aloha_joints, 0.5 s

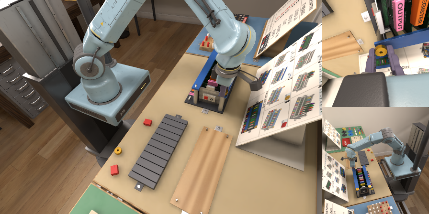R joints -42 43 -53 99 21 67 143, 575 74 111, 1 -1 -100, 11 99 -1, 24. Torso joints 460. Base. Camera 632 -383 567, -37 53 -76, 88 46 -11
[-0.738, 0.758, -0.917, 1.731, 0.371, 1.177, 2.492, 0.33, 0.460, 0.000, 0.000, 0.000]

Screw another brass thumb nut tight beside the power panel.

[-0.893, 0.937, -1.245, 1.756, 0.553, 1.402, 2.859, 0.00, 0.462, 0.000, 0.000, 0.000]
